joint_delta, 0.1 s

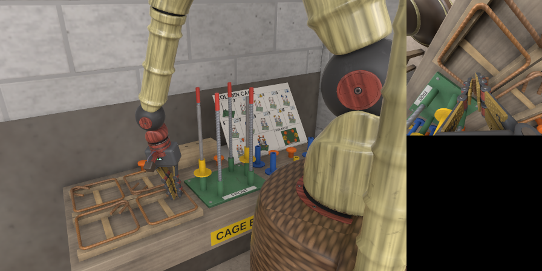R joints 1 22 48 87 -30 27 96, 538 -74 39, -2 -23 -97, 94 34 -10, 7. Torso joints 222. Base. Camera -25 481 518, 58 -74 -35, -80 -60 -5

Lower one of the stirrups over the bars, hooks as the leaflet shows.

R500497499502502502498493 B500500500
